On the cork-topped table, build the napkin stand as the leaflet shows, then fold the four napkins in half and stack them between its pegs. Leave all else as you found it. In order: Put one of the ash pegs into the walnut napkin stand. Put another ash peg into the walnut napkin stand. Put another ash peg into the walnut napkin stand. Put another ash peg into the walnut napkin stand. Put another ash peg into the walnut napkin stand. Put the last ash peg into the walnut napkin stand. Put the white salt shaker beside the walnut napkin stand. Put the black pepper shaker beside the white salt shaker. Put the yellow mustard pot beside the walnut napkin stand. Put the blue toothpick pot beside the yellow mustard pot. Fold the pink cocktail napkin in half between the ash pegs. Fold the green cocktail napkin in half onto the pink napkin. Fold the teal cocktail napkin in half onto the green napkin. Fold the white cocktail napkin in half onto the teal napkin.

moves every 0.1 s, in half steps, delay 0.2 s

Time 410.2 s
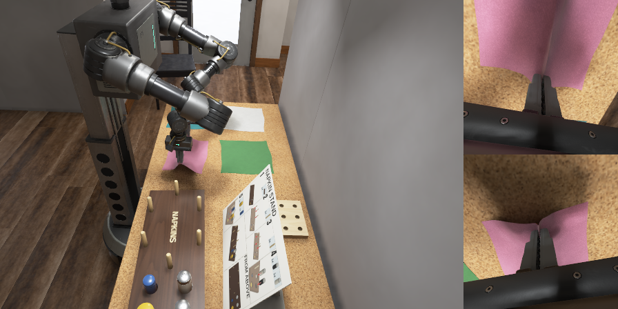C540 R456721495501600500400501504002e495630453 L459721545500600500400500504002e502629581

R508464500 L506464500e514460491
R508464500 L508462500e515448485
R510464500e514458507 L510462502e515438481
R510464500e516446511 L510464502e514446487
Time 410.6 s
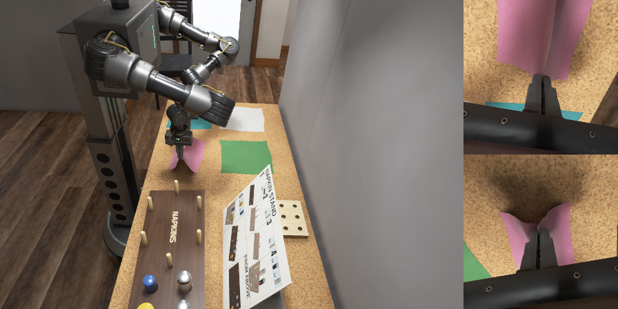C540 R457714495501600500400501504002e498623454 L460714545500600500400500504002e504621579

R512464500e517436515 L512464502e512452496
R512464500e514440511 L512464500
R512464500 L512464500
R510466500 L512466500
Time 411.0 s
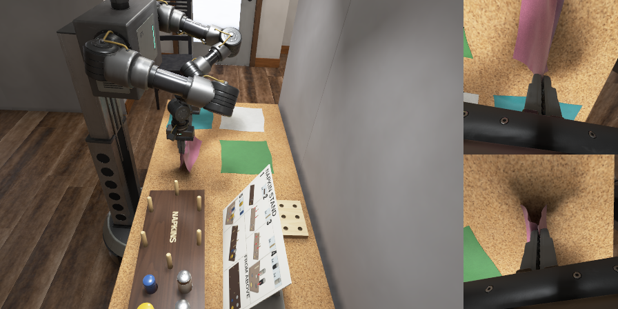C540 R460707494501600500400501504002e501613457 L462707545500600500400500504002e507611578

R510468500 L510468500
R510474498 L508474500
R508478500 L506480500
R506486500 L506486500
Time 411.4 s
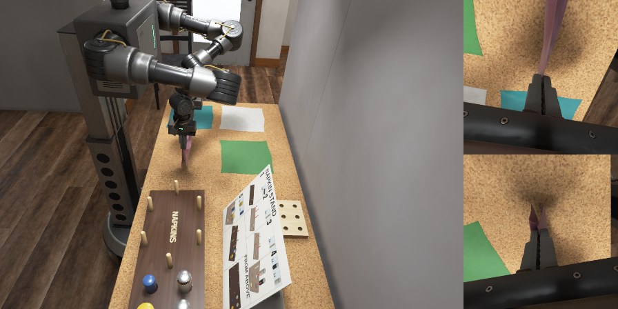C540 R461701494501600500400501504002e502607457 L464701545500600500400500504002e507606578

R502492500 L504490500
R500496500
R500498500
hold
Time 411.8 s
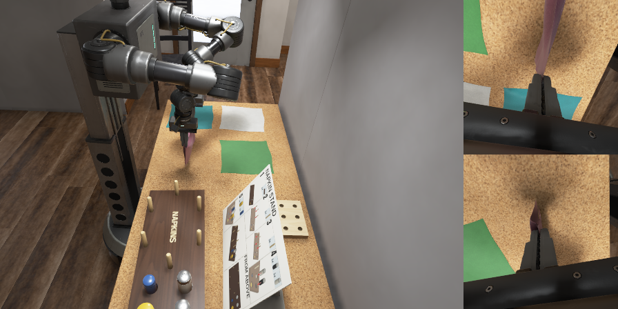C540 R463698494500600500400500504002e502603456 L465698545500600500400500504002e508603579

hold
hold
hold
hold
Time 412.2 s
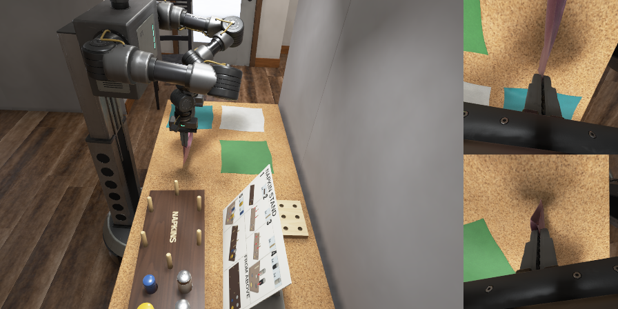C540 R463698494500600500400500504002e502603456 L465698545500600500400500504002e508603579

R502498500 L502498500
R508496500 L504498500
R516492499500498500500 L510494500500498500500
R522490497500496502500 L514490499500496500500
